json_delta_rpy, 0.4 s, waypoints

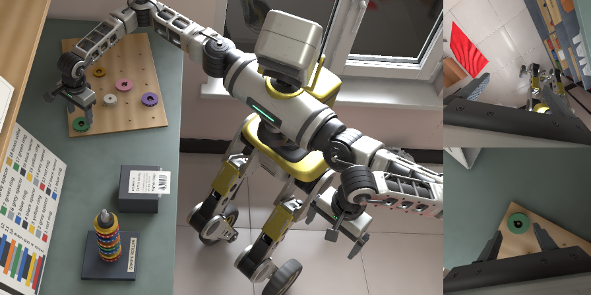R 356 -491 63, 0 0 -100, 14 -99 0, 65. L 260 338 285, 0 0 -100, 0 -100 0, 110. Base. Camera 917 488 1323, -50 -37 -78, -69 72 9

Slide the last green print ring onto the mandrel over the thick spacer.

{"right": {"position": {"x": -2.0, "y": -3.3, "z": -2.4}, "rotation": {"roll": 0.0, "pitch": 0.0, "yaw": 0.5}}}
